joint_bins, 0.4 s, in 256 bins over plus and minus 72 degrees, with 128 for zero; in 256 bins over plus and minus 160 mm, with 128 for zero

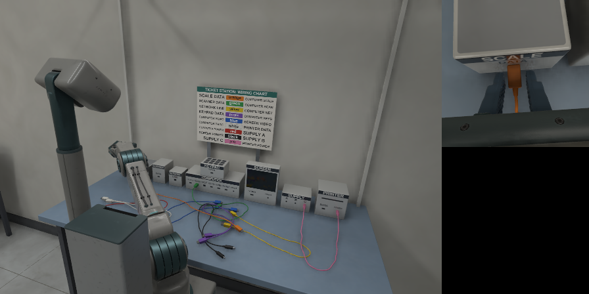R joints -51 57 -3 49 -31 53 64, 636 524 54, 59 0 -81, 0 -100 1, 26. Torso joints 393. Base. Camera -502 -355 701, 89 30 -33, 33 -94 3

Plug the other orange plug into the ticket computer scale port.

128 108 124 154 135 137 144 71 128 128 128 128
